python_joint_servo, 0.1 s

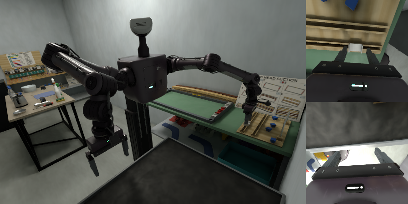R joints -2 123 -7 107 -69 29 111, 387 -477 1042, 0 0 -100, 0 -100 0, 110. L joints 98 1 128 61 59 24 25, 574 422 858, 0 0 -100, 1 -100 0, 60. Torso joints 733. Base. Camera 809 -625 1441, -69 60 -40, 69 72 -9
right.servo_j([-0.042, 2.154, -0.131, 1.872, -1.211, 0.502, 1.938])
right.gripper.move(0.110)
left.servo_j([1.705, 0.016, 2.234, 1.058, 1.033, 0.425, 0.437])
left.gripper.move(0.060)
torso.move(0.733)
base.move(0.000, 0.000, 0.000)

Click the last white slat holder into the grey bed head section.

right.servo_j([-0.043, 2.154, -0.130, 1.871, -1.211, 0.503, 1.938])
left.servo_j([1.685, 0.031, 2.238, 1.039, 1.026, 0.419, 0.434])
